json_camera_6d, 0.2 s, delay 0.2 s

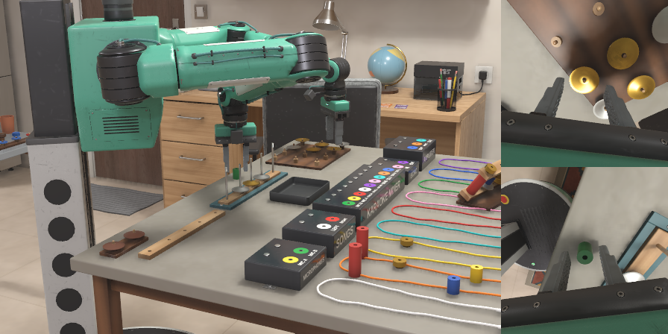R -40 0 1965, 2 96 27, 99 -5 11, 40. L 256 -88 2158, 2 96 27, -30 -25 92, 56. Base. Camera 569, -2 -96 -27
{"right": {"position": [-0.040, 0.000, 1.965], "rotation": [-0.118, -0.267, 0.956, 0.993, -0.050, 0.109], "gripper": 0.040}, "left": {"position": [0.256, -0.088, 2.158], "rotation": [-0.954, 0.100, -0.283, -0.300, -0.255, 0.919], "gripper": 0.056}, "base": [0.000, 0.000, 0.000]}

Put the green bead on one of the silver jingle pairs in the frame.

{"right": {"position": [-0.039, 0.008, 1.967], "rotation": [-0.117, -0.268, 0.956, 0.993, -0.051, 0.108], "gripper": 0.040}, "left": {"position": [0.256, -0.089, 2.158], "rotation": [-0.954, 0.100, -0.283, -0.300, -0.255, 0.919], "gripper": 0.056}, "base": [0.000, 0.000, 0.000]}
